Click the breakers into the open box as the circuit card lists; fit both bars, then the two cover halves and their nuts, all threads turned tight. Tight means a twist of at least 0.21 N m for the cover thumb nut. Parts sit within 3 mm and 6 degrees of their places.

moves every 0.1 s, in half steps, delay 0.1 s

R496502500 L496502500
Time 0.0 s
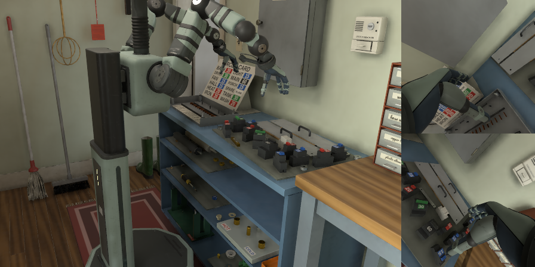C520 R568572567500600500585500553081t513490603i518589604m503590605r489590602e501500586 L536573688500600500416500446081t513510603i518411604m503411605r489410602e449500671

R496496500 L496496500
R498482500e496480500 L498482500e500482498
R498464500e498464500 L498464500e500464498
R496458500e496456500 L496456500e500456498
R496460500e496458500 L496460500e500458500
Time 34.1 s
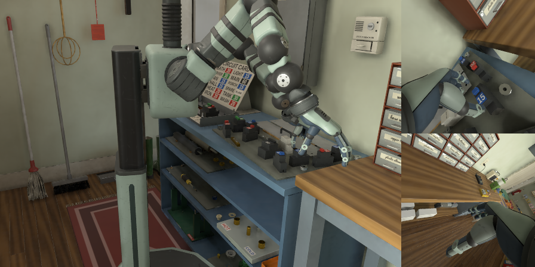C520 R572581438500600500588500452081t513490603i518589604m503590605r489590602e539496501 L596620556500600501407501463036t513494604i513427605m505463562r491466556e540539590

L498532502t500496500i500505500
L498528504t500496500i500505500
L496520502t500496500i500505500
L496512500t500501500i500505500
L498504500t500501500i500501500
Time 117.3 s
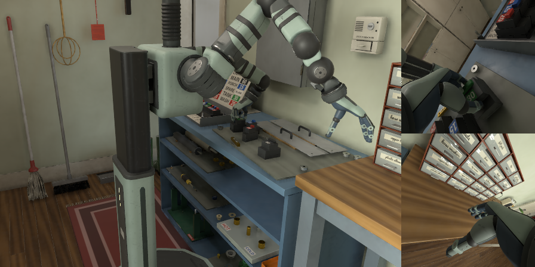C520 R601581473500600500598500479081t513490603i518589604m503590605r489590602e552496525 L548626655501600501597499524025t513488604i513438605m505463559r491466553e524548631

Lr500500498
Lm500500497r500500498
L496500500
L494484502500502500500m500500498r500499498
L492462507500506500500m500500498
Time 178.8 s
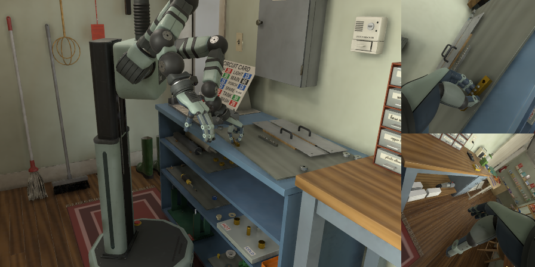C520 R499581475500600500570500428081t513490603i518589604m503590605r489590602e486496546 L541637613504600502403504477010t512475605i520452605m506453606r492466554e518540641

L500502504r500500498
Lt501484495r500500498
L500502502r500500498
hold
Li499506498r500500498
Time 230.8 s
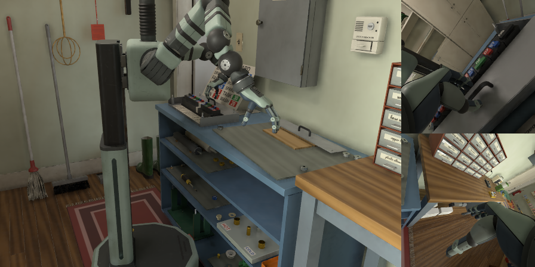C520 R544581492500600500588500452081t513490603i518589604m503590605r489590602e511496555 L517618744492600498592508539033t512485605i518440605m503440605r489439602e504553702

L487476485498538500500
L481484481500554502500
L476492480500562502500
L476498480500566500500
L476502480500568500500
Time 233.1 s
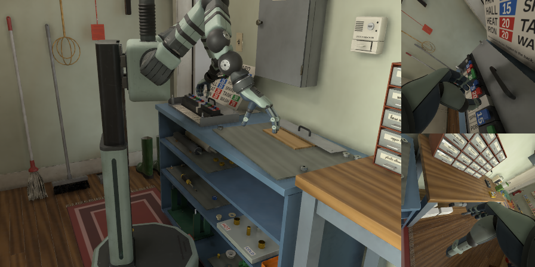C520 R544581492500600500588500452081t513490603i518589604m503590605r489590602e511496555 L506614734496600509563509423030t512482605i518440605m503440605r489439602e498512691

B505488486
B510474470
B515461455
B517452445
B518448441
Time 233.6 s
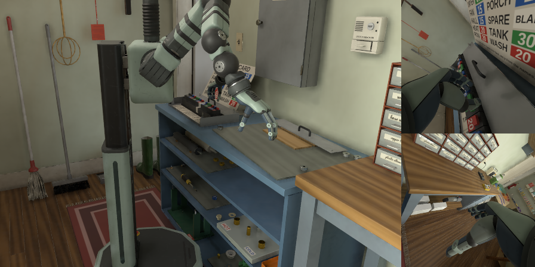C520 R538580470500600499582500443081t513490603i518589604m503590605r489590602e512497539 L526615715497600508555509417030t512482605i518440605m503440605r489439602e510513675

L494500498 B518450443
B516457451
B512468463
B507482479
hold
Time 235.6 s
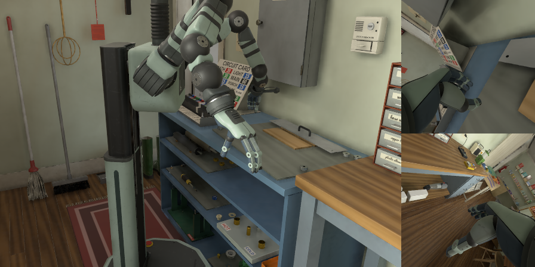C520 R522581430500600500570500429081t513490603i518589604m503590605r489590602e509496500 L574616663501600507498507400030t512482605i518440605m503440605r489439602e537514626

L600510446496570500500
L602508444496572500500
L602510446496570500500
L604510446496570500500
L600512448496568502500
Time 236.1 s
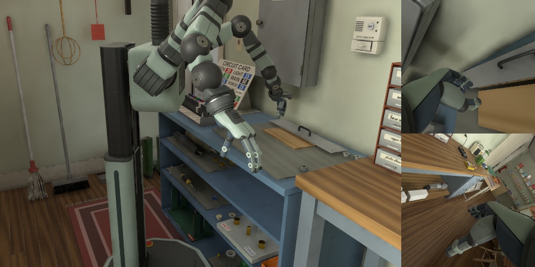C520 R522581430500600500570500429081t513490603i518589604m503590605r489590602e509496500 L600618649502600503442504419030t512482605i518440605m503440605r489439602e539518621

L596516450498566502500
L581520460498556500500
L562520469498542500500
L540522479498528500500
L521522490498516500500
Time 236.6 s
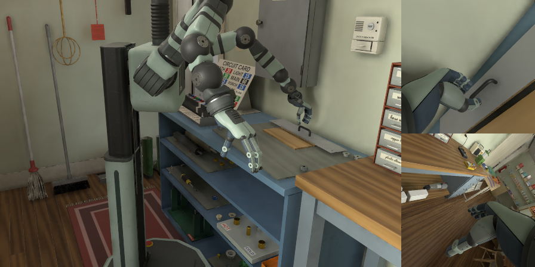C520 R522581431500600500570500429081t513490603i518589604m503590605r489590602e509496500 L623622636500600501408501461030t512482605i518440605m503440605r489439602e545531623

L506514498
L500504500
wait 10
L498500500
hold
hold
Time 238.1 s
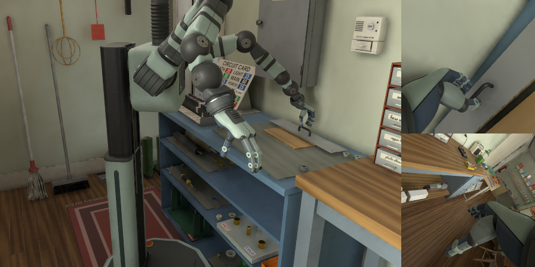C520 R522581430500600500570500429081t513490603i518589604m503590605r489590602e509496500 L624624635500600501407501463030t512482605i518440605m503440605r489439602e545533623

hold
L500512502t500496500i500503500m500503500r500504500
L500524502500502500500t500495500i500505500m500504500r500505500
L500532502t500495500m500504500r500505500
L500534504t500495500i500505500m500504500r500505500
L500528502t500495500i500505500m500504500r500505500
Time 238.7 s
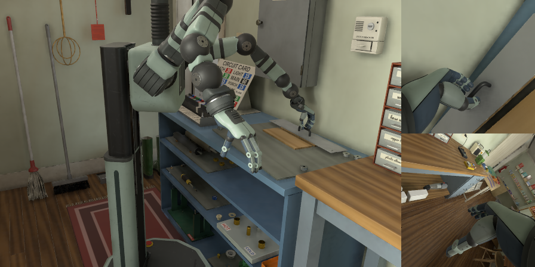C520 R522581430500600500570500429081t513490603i518589604m503590605r489590602e509496500 L625628635500600501407500464022t512478605i518444605m503443605r489444602e546537623

L498520502i500505500m500504500r500505500
L496512502t500495500i500505500m500504500r500506500
Lt500495500i500505500m500504500r500506500
Lt500495500i500505500m500505500r500506500
Lt500495500i500506500m500505500r500506500
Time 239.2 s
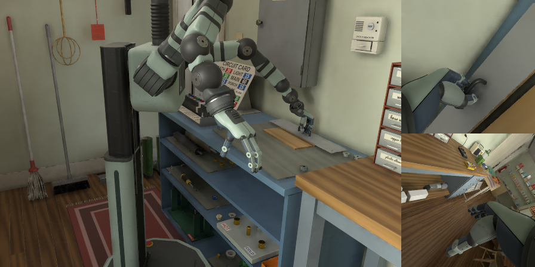C520 R522581430500600500570500429081t513490603i518589604m503590605r489590602e509496500 L625633635500600501407500464009t513471605i518451605m504449605r489451602e547541623

Lt500495500i500506500m500505500
Lt500495500m500505500
Lm500505500
Lt501491497i499506498m500501499r500504500
Lt503477488i499515493m500504497
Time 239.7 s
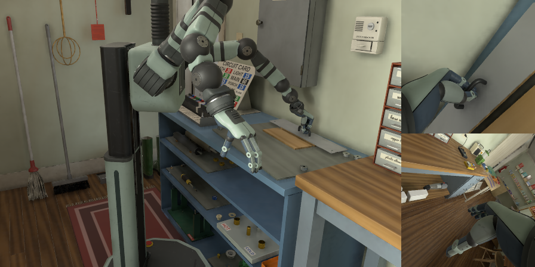C520 R522581430500600500570500429081t513490603i518589604m503590605r489590602e509496500 L625633635500600501407501464000t513466605i518456606m503457605r489457602e547541623

Lt505465477i498523487m501507494
Lt506465476i499525485m501508495
Lt507468478i501527485
Lt506469479r502507496
Lm499507496
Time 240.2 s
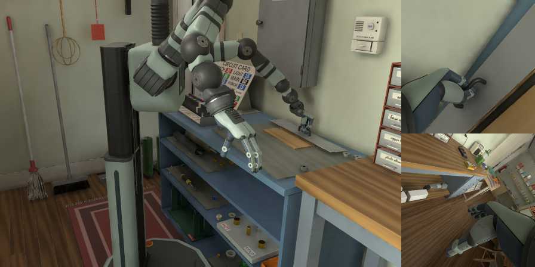C520 R522581431500600500570500429081t513490603i518589604m503590605r489590602e509496500 L625633636500600501407501464000t513461603i518457606m505458603r490461602e547541623

L500498498
Lr500503498
hold
hold
L498484500
L498468500r501503499
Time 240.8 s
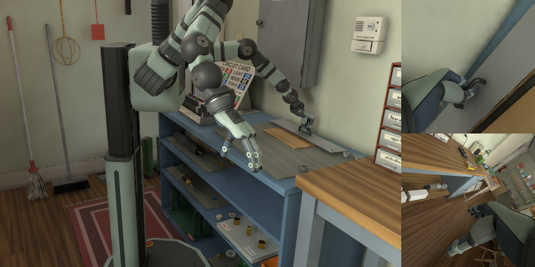C520 R522581431500600500570500429081t513490603i518589604m503590605r489590602e509496500 L625633635500600501407500464000t512461603i517457606m504459602r489463601e546540623

L500450502
L496438502i497526484
L490424503500496500500
L478418506500492500500
L455428514500484500500i497525485
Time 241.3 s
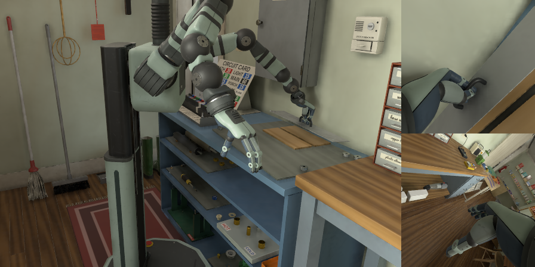C520 R522581431500600500570500429081t513490603i518589604m503590605r489590602e509496500 L624619636500600501407501462000t512461603i518458605m504459602r490463601e544529623

L432442523500476500500r501504498
L416466529500470500500
L408486531500466500500
L408496531500466502500t507469480r501503499
L414498529500468502500e475466490
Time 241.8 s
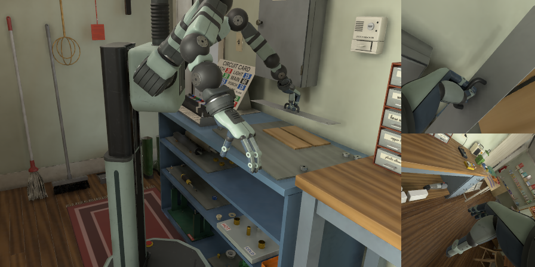C520 R522581431500600500570500429081t513490603i518589604m503590605r489590602e509496500 L603606643501600500421501439000t512461603i518458605m504459602r489463601e533508623

L424500526500470500500
L434500523500474500500
L443500518500480502500
L455498516500484502500
L467500511500488500500i497526485
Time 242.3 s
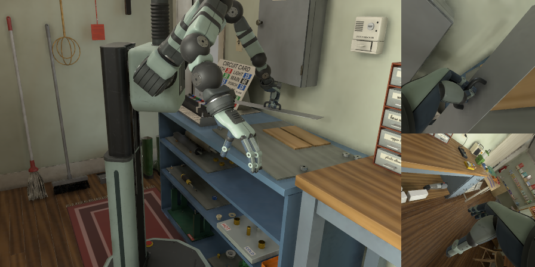C520 R522581431500600500570500429081t513490603i518589604m503590605r489590602e509496500 L586606649501600500437501422000t512461603i518458605m504459602r490463602e530504622

L477500508502492500500t507470480r501503498
hold
L494498502i497527484
Lr501503498
L498500500t506470480
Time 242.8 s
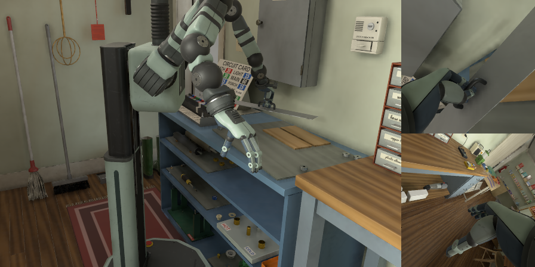C520 R522581431500600500570500429081t513490603i518589604m503590605r489590602e509496500 L581606651501600501442501418000t513461603i518457606m504460602r490463601e529502622

L498500500
Lr500502499 B501497507
B503492519
Li497527483 B505486533
Lr501503499 B506482544
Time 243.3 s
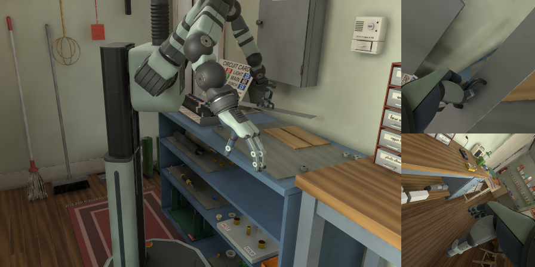C520 R528580432500600500573500432081t513490603i518589604m503590605r489590602e514496500 L578606654501600501446501416000t513461603i518457606m504460602r490463601e527503623

B508478555
B510474563
Lt507470481i497526484r501504498 B511472569
B511471572
B511471572
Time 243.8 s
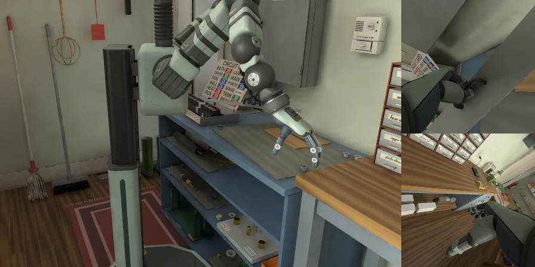C520 R560581438500600500585500448081t513490603i518589604m503590605r489590602e530496502 L563606666500600501464501407000t513461603i518458605m504460602r490463602e520503625

B511471571
B511473568
Li497527484 B509476560
B508479550
Li497527483 B506483540
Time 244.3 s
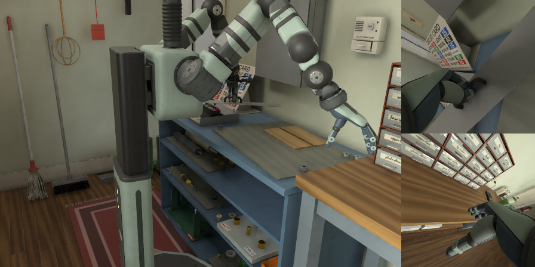C520 R599581457500600500596500474081t513490603i518589604m503590605r489590602e554496511 L540606677500600501491501400000t513461603i518457606m504460602r490463601e508502625

B504489528
B502495514
hold
hold
hold
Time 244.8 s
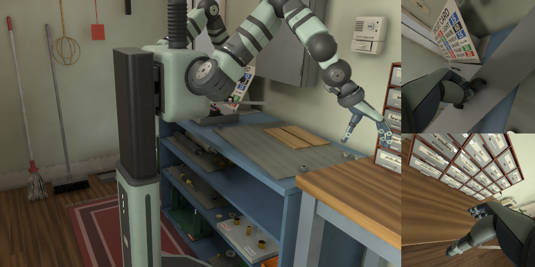C520 R608581463500600500598500481081t513490603i518589604m503590605r489590602e557496514 L533606678500600501498501400000t512461603i518458605m504460602r490463601e506502625

hold
L498498500
L489498509500506500500
L477498520500514500500
L464500533500522500500r501503499
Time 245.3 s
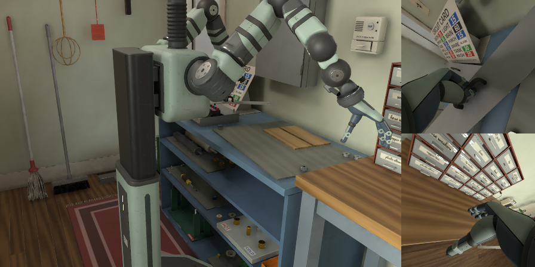C520 R608581463500600500598500481081t513490603i518589604m503590605r489590602e558496514 L532606680500600501495501400000t512461603i518458605m504460602r490463601e504502627

L455500544500528498500
L446498554500534498500i497527483
L437498561500542500500r501504498
L431500566500546500500t508470481
L429500570500546500500
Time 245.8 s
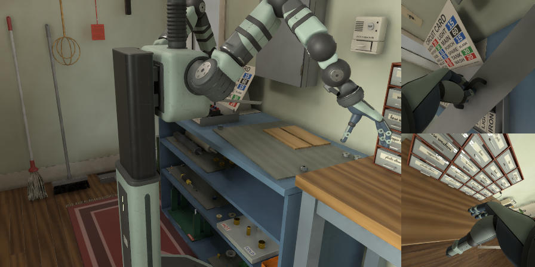C520 R608581464500600500598500481081t513490603i518589604m503590605r489590602e557496514 L518606694500600501463501407000t512461603i518458605m504460602r490463602e484500643

L429500572500548500500
L429500570500548502500
L431498568502546502500
L437498563502544500500
L444498557500540500500t508471481
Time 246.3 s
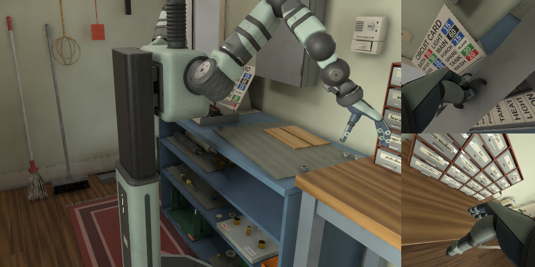C520 R608580464500600500598500481081t513490603i518589604m503590605r489590602e558496514 L499607713500600500427500432000t513461603i518458605m504460602r490463602e462509657

L450498550500534500500r500503498
L461500539502526500500
L466502531502522500500
L478502522502514500500
L485502513500508500500
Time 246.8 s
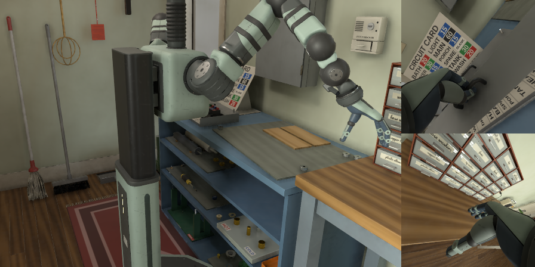C520 R608580464500600500598500481081t513490603i518589604m503590605r489590602e558496514 L488608725499600500412500453000t513461603i518458605m504460602r490463601e454518662

L494500504500504500500t508471482
L498498498
hold
hold
hold
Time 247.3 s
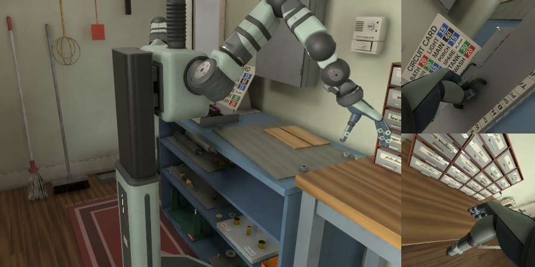C520 R608581464500600500598500481081t513490603i518589604m503590605r489590602e558496514 L486608727499600500410499457000t513461603i518458605m504460602r490463601e453521664

Li497528482
hold
L500498496
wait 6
L500508498502502496500
L500520498502502494500
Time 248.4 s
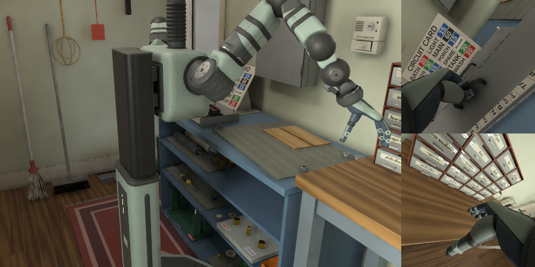C520 R608580464500600500598500481081t513490603i518589604m503590605r489590602e558496514 L486608727500600501410500457000t513461603i518458605m504460602r490463601e452522664

L498528498502500494500r501502499
L500528500503500492500
L500524500503502492500t509471482
L500516498
L500506496
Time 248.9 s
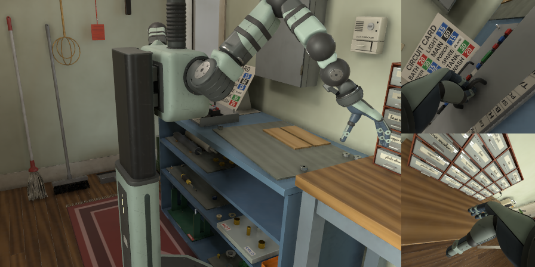C520 R608580464500600500598500481081t513490603i518589604m503590605r489590602e558496514 L486616727506600502409507459000t513461603i518458605m504460602r490463601e449529666

hold
hold
hold
hold
hold
hold
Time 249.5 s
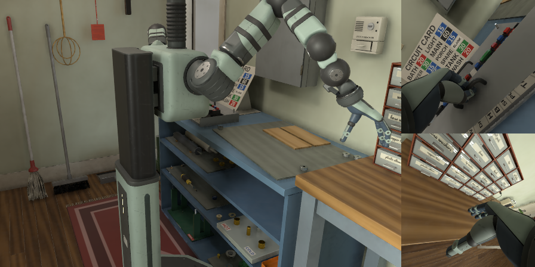C520 R608580464500600500598500481081t513490603i518589604m503590605r489590602e558496514 L486617727506600502409507459000t513461603i518458605m504460602r490463601e449529666

L500500498
L498506496500498500500
L498508496
L498508496500498500500i497528481
L498508496
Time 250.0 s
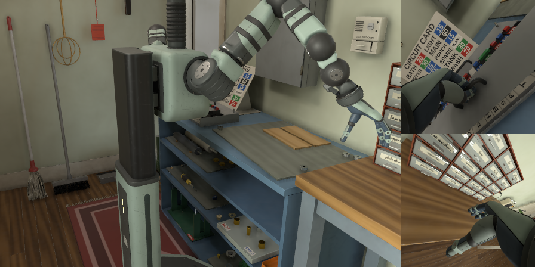C520 R608580464500600500598500481081t513490603i518589604m503590605r489590602e558496514 L486619727506600502410506457000t513461603i518458605m504460602r490463601e449530667

L496508496
L496506496
L498504496t509472483
L502502498
L504502500
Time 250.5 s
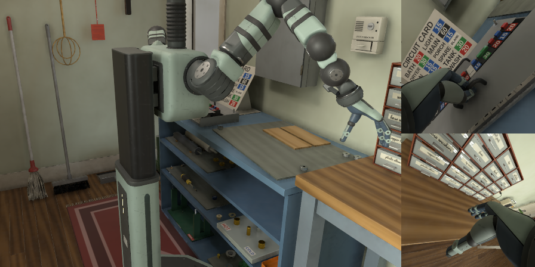C520 R608580464500600500598500481081t513490603i518589604m503590605r489590602e558496514 L485621727506600502410507457000t512461603i518459605m504460602r490463601e449531667

L506500500
L506500500
L506502502
hold
L502498500
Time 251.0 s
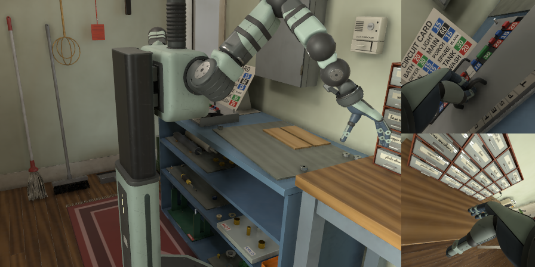C520 R608581464500600500598500481081t513490603i518589604m503590605r489590602e558496514 L487622728506600502410506457000t512461603i518459605m504460602r490463601e449533668

L500498498
L498500496
L496500494
L496500494i497528481
L496500496
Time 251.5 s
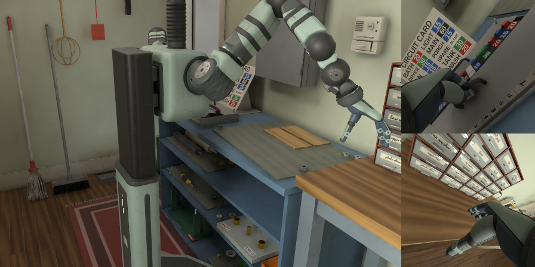C520 R608580464500600500598500481081t513490603i518589604m503590605r489590602e558496514 L486622727506600502410507457000t512461603i518459605m504460602r490463601e449533668

L498500496t510471482
L500500496
L502502498
hold
hold
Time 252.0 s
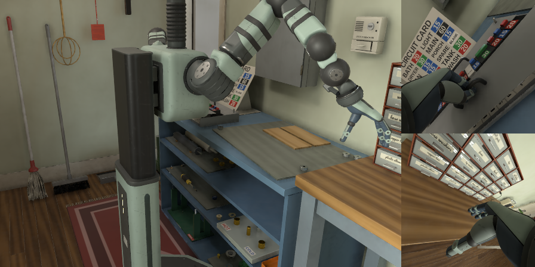C520 R608580464500600500598500481081t513490603i518589604m503590605r489590602e558496514 L486623727506600502410507457000t512461603i518459605m504460602r490463601e449533668

hold
hold
L500502498
L500506498
L498508498
L498508498502498500500
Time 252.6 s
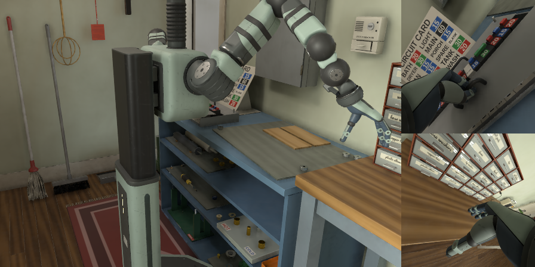C520 R608581464500600500598500481081t513490603i518589604m503590605r489590602e558496514 L486625727506600502410507457000t512461603i518459605m504460602r490463601e449535668

L500508496
L500506496
L500502498
hold
hold
hold
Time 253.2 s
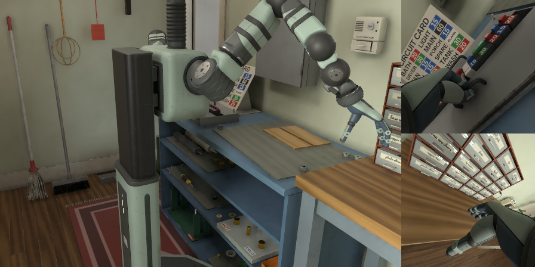C520 R608581464500600500598500481081t513490603i518589604m503590605r489590602e558496514 L486626727507600502410507457000t512461603i518459605m504460602r490463601e449536668

L500496498t509475486i497524486m500504498r500502499
Lt504489495i499511495m500502499r500501500
Lt500501500i500501500m500499500r500499500
Li499500499
Lt498500500m500498500
Lt499500499i498500499r500499500
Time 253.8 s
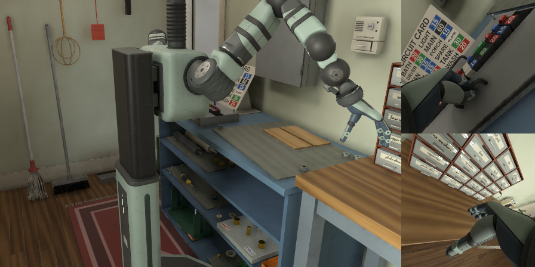C520 R608581464500600500598500481081t513490603i518589604m503590605r489590602e558496514 L486626727506600503410507457000t513464603i519456605m504459602r490461602e449535668

Lt499501499i499499499m500497500r500497500
Lt500506500i500494500m500493501r499492500
Lt500511501i500490500m500489502r500486500
Lt500514502i500487501m500485503r500485501
Lt500511501r501490500
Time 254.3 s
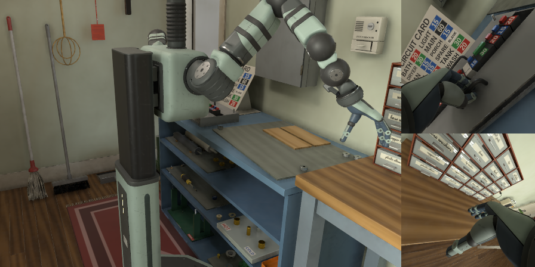C520 R608581464500600500598500481081t513490603i518589604m503590605r489590602e558496514 L486626727507600503410507457008t513471604i519449605m504451603r489451602e449535668

Li499494500m499493501r500492500
Lr500496500
hold
Lt500501500
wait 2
L500500498t500501500m500499500r500499500
L500492498t500502500i500498500m500498500r500498500
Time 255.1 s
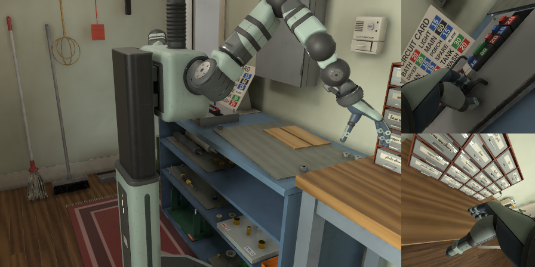C520 R608581464500600500598500481081t513490603i518589604m503590605r489590602e558496514 L486626727506600502410507457026t513480604i518441605m503441605r490441602e449535668

L500480498
L500468498t500502500
L500460498r500499500
L500462498
L500472498
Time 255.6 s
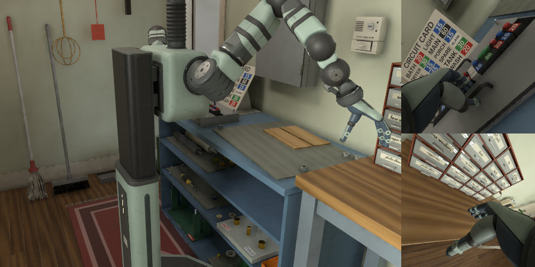C520 R608581464500600500598500481081t513490603i518589604m503590605r489590602e558496514 L486619727506600503410507457030t512482604i518439605m503440605r490439602e450530667

L500478498
L500482498
L500490498
hold
hold
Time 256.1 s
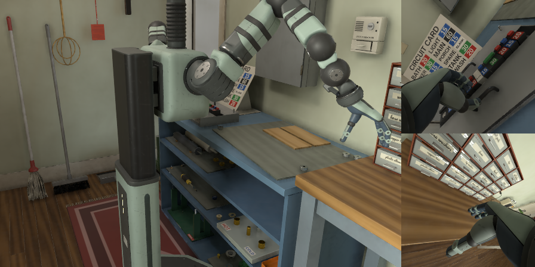C520 R608581464500600500598500481081t513490603i518589604m503590605r489590602e558496514 L486613727506600503410507456030t512482604i518439605m503439605r490439602e450526665

hold
Lt500503501i500496501m500498501r500501500
Lt500512502i501487502m501491502r500510496
Lt500521501i502477501m501481502r501525479
Lt500524498i502477498m502475499r502527462
Lt500518497i502484497m502479498r501516463
Lm501488498r501505476
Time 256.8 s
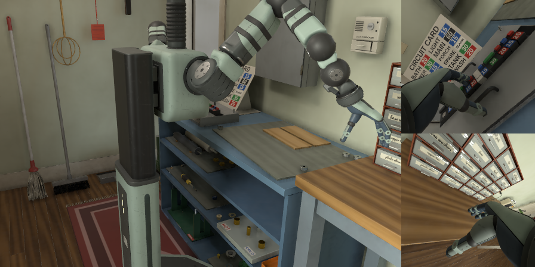C520 R608581464500600500598500481081t513490603i518589604m503590605r489590602e558496514 L486613727506600503410507456074t512503605i519416606m504418606r491466574e450526665

Lr500499489
Lr500499494
hold
L502500494t500494501i500502500m500502500
L510502479498490500500t500490501i500505501m500506500
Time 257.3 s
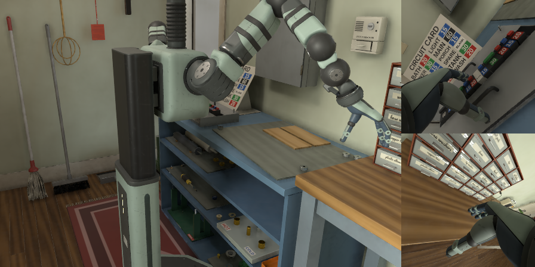C520 R608581464500600500598500481081t513490603i518589604m503590605r489590602e558496514 L486613727506600503410507456081t512509603i520411604m505411605r491466556e450526665

L521504460498476502500t500488501i500508501m500509500
L535506433500460502500t500488500i500509500m500511500
L547508410500446504500t500489500i500511500m500511500e549424460
L554508393498436504500t500494500i500511500m500511500e565428455
L555510387498434502500t500494500i500511500m500511500
